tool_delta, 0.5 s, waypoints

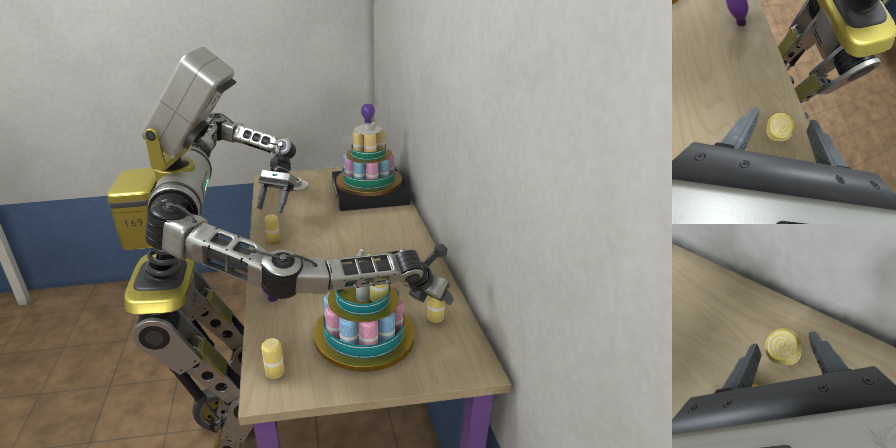R 224 823 1088, 43 76 48, 75 0 -66, 68. L -255 778 1539, -26 77 -59, -92 0 40, 68. Base. Camera 1707, -2 48 87, 100 5 0

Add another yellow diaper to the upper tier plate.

R501500499500499501472 B500500500
